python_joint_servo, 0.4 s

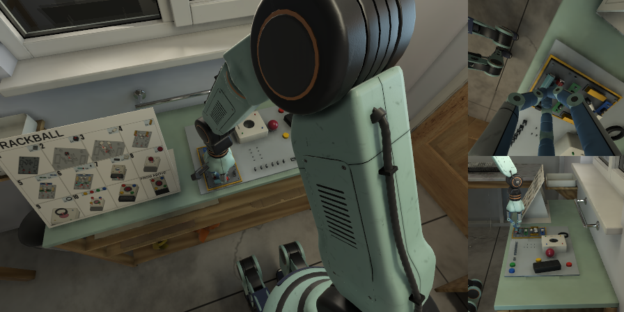R joints -18 24 117 -7 29 24, 380 132 54, -1 0 -100, 100 -1 -1, 0, tips 0 -5 146, 6 4 148, -5 5 148. Torso joints 172. Base. Head -17 57. Camera 46 189 698, 52 -16 -84, -30 -95 0
arm.servo_j([-0.310, 0.425, 2.045, -0.125, 0.500, 0.422])
arm.gripper.move(0.000)
arm.move_thumb(0.000, -0.005, 0.146)
arm.move_index(0.006, 0.004, 0.148)
arm.move_middle(-0.005, 0.005, 0.148)
torso.move(0.172)
base.move(0.000, 0.000, 0.000)
head.move(-0.301, 0.999)

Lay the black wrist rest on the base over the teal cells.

arm.servo_j([-0.281, 0.414, 2.039, -0.112, 0.515, 0.322])
arm.move_thumb(0.000, -0.015, 0.144)
arm.move_index(0.008, 0.005, 0.142)
arm.move_middle(-0.008, 0.005, 0.142)
